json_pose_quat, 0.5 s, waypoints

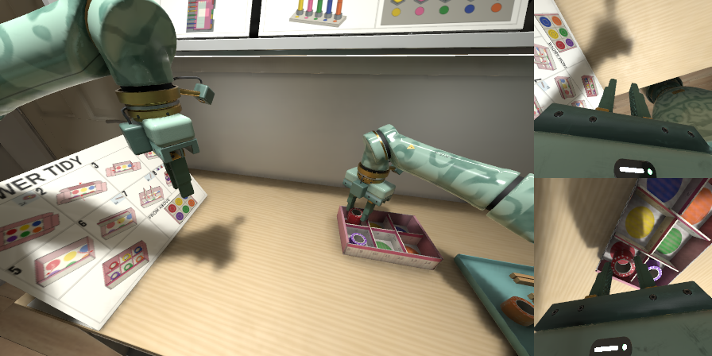R 653 -163 865, 0 -1 -100, -74 -67 1, 38. L 440 213 1055, 1 -1 -100, -56 -83 0, 24. Base. Camera 226 18 1236, 82 17 -55, 21 -98 0
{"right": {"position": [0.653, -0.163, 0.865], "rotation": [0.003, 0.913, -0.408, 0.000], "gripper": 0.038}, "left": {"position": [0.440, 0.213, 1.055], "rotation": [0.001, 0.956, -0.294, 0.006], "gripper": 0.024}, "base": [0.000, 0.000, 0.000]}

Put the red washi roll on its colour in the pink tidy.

{"right": {"position": [0.653, -0.163, 0.835], "rotation": [0.002, 0.913, -0.408, 0.002], "gripper": 0.053}, "left": {"position": [0.440, 0.213, 1.056]}}
